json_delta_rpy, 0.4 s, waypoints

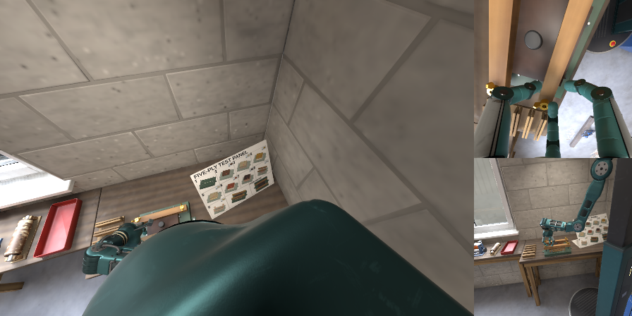R 423 213 111, 0 0 -100, -80 60 0, 40, tips 0 -30 153, 27 15 153, -21 12 150. Base. Camera 83 -48 900, 41 -36 -83, -66 -75 0

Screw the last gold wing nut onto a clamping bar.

{"arm": {"position": {"x": -0.3, "y": 4.9, "z": -1.9}, "rotation": {"roll": -0.1, "pitch": 0.2, "yaw": 0.2}, "grip": 0.33, "thumb": {"thumb_x": 0.0, "thumb_y": -0.1, "thumb_z": 0.0}, "index": {"index_x": -0.1, "index_y": 0.0, "index_z": 0.1}, "middle": {"middle_x": -10.8, "middle_y": 6.0, "middle_z": 4.4}}}
